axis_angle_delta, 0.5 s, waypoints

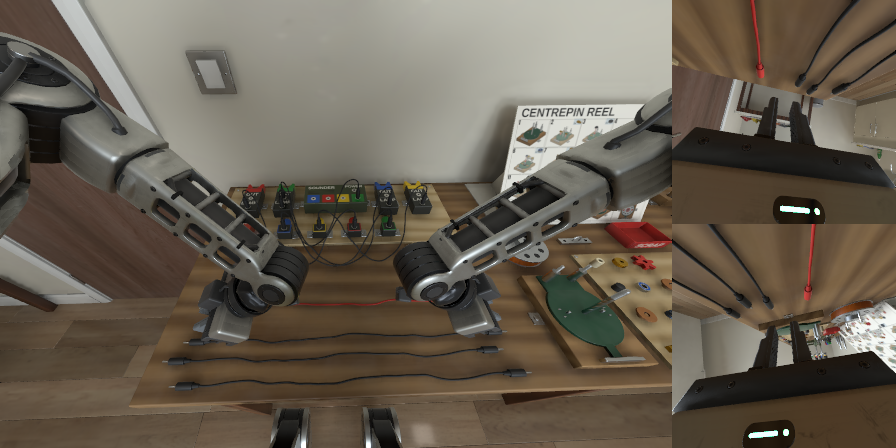R 282 -271 69, 3 -76 -65, 100 2 1, 18. L 268 228 65, -2 75 -66, -100 -4 -1, 18. Base. Head 0 47. Camera 120 0 464, 68 0 -73, 0 -100 0

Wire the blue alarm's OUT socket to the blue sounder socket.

right position: -2.0 -0.4 -2.3; rotation: -0.80 0.50 0.33 1.1
left position: -2.2 0.2 -2.0; rotation: 0.87 0.49 0.07 1.0
